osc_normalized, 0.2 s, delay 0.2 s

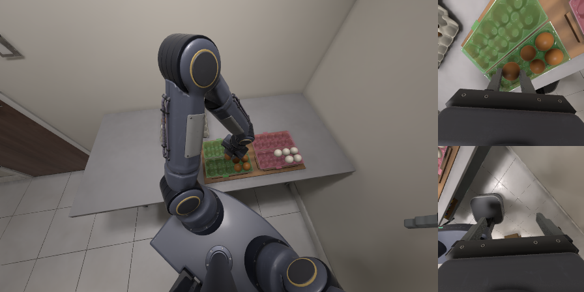R 326 -397 1156, 0 0 -100, 0 -100 0, 110. L 345 198 925, 1 22 -97, -2 -97 -23, 37. Base. Head 35 58. Camera 28 39 1567, 43 30 -85, 57 -82 0

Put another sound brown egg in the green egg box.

[0.000, 0.000, 0.000, 0.000, 0.000, 0.000, -1.00, 0.002, 0.002, -0.139, 0.000, 0.000, 0.000, 0.37, 0.000, 0.000, 0.000, 0.000, 0.000]
